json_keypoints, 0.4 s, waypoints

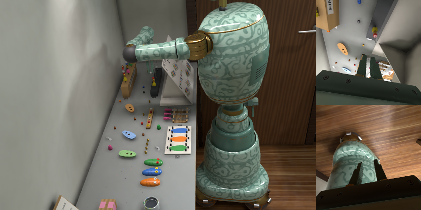R 53 -325 470, -23 30 -93, -80 -60 1, 30. L 427 200 974, -21 24 -95, -75 -66 0, 11. Base. Camera -776 1351 1866, 59 -58 -56, -75 -66 -11
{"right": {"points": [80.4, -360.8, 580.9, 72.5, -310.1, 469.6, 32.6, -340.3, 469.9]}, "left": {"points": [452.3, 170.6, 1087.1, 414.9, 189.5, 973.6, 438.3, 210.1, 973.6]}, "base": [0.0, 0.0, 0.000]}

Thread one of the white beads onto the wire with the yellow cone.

{"right": {"points": [80.3, -360.8, 581.0, 72.4, -310.0, 469.6, 32.5, -340.2, 470.0]}, "left": {"points": [481.8, 117.5, 1088.7, 448.0, 149.0, 977.5, 464.3, 160.6, 977.7]}, "base": [0.2, -0.1, 0.000]}
